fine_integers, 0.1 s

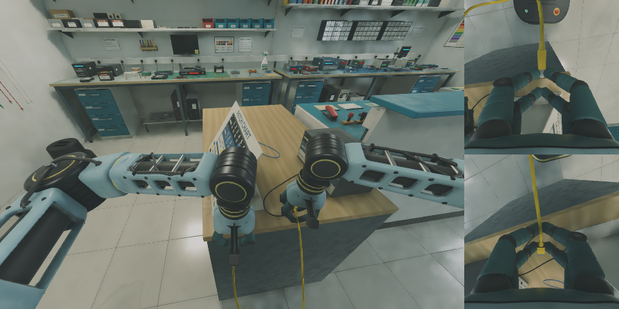R 402 -171 951, 10 -2 -99, 18 98 0, 0, tips 19 -4 129, 19 5 130, -19 10 130, -19 -13 131. L 329 1 960, 5 0 -100, -1 100 0, 1, tips 19 9 130, 19 -8 130, -19 -5 130, -19 5 130. Base. Camera 141 0 1352, 80 2 -60, 2 -100 0
40226,-17097,95057,2674,30249,-132,0,1876,-357,12886,1857,524,13002,-1857,1018,13037,-1857,-1266,13076,32910,109,95950,-118,30888,70,114,1874,888,13001,1857,-845,12978,-1857,-460,12988,-1857,496,12996,0,0,0

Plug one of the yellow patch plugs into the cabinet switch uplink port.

40229,-17076,95069,2675,30250,-142,0,1869,2457,10745,1857,-3561,9109,-1857,-3330,9152,-1857,3285,9186,32908,135,95954,-115,30894,70,0,1871,-1286,11731,1857,2373,10673,-1857,2640,10661,-1857,-2616,10661,254,-811,106
